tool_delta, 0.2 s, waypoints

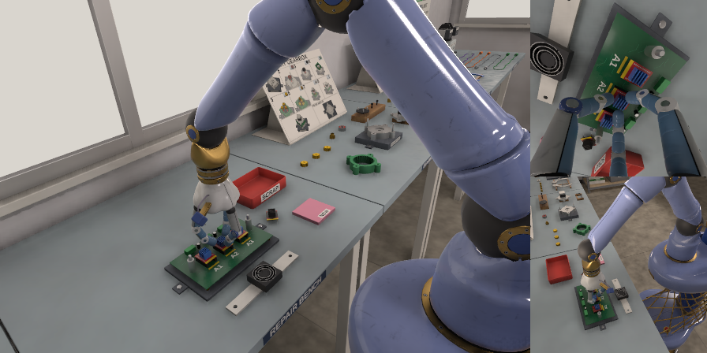R -122 462 574, -2 100 1, -75 -2 67, 23, tips 0 -16 145, 18 10 145, -19 10 145. Base. Camera 515, -3 49 87, 100 7 0

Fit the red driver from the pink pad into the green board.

R500480477500500500537t500479502i516510501m483510501
